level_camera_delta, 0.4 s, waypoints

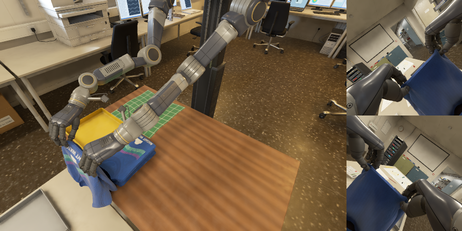R -382 497 391, -15 89 -43, -29 -46 -84, 1, tips 15 43 121, 22 59 125, 4 60 124, -12 56 122, -28 57 109. L -257 497 293, -38 89 -24, 75 46 49, 2, tips 16 -41 123, 20 -59 126, 4 -57 126, -12 -52 122, -28 -53 109. Base. Camera 1514, 1 68 73, 100 -1 0

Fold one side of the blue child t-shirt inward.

R523512528498500501499t502508497i499492497m500498499r500500500l500500500 L523512528499500502498t500488495i500511496m501504498r500500500l500499500 B500500500
